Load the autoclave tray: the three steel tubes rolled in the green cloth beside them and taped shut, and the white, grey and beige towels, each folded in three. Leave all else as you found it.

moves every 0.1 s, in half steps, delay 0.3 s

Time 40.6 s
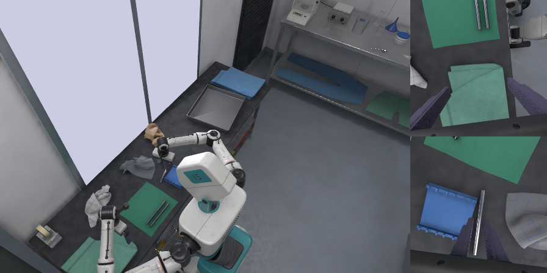C551 R451897500500600499406500533024e525834516 L403869383500600500584500445128e413830313

R500524500
R502516500
R500506500
hold
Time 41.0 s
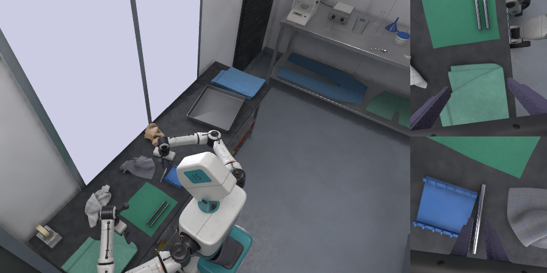C551 R452900503500600499406500533024e526836516 L403869383500600500584500445128e413830313

hold
R500504500
R500510500
R500514500
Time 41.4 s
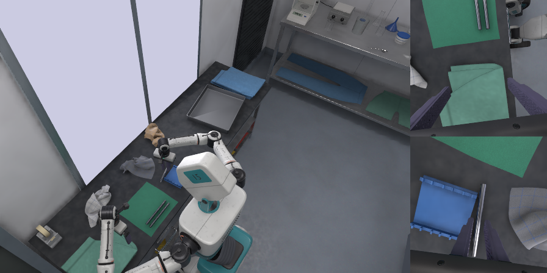C551 R452902503500600499406500533024e526837516 L403869383500600500584500445128e413830313

R500516500500498500500
R502516500e498500500
R502516500
R500512500
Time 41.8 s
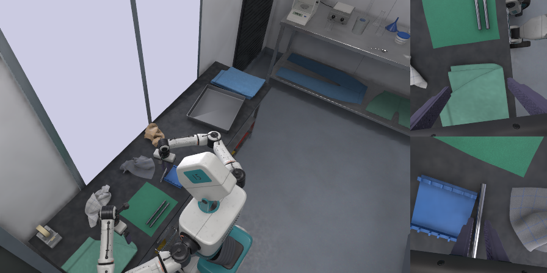C551 R452904503500600499405500533024e526838516 L403869383500600500584500445128e413830313

R500510500
hold
hold
R500506500500500500494
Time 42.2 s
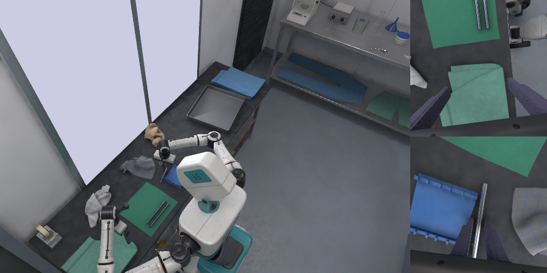C551 R452907503500600499405500532024e526838516 L403869383500600500584500445128e413830313

hold
hold
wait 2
R502506500500500500494
hold
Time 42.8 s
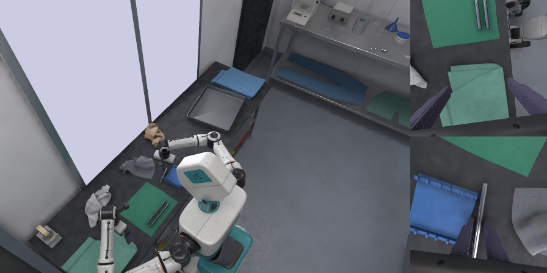C551 R452907503500600499405500532018e526838516 L403869383500600500584500445128e413830313

R500506500500500500495
hold
hold
hold
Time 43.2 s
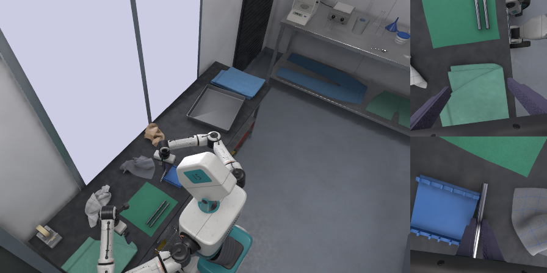C551 R452907502500600499405500532013e526838516 L403869383500600500584500445128e413830313

hold
R500494500
R500480500
R498464500
R498460500
R498466500
R496476497
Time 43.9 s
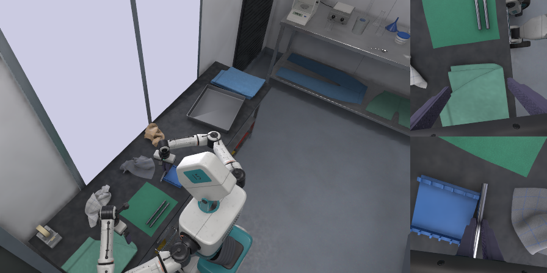C551 R452905503500600499405500532013e526838516 L403869383500600500584500445128e413830313

R496488489500502500500
R494496477
R491498458500504500500
R486498439500508500500
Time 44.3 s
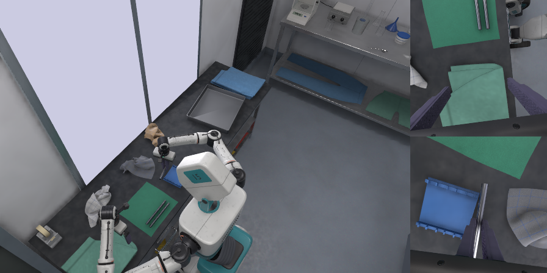C551 R451898502500600499405500532013e525835516 L403869383500600500584500445128e413830313

R483500422500510500500e468496486
R481500411500510500500
R478498401500510500500
R477498395498512500500
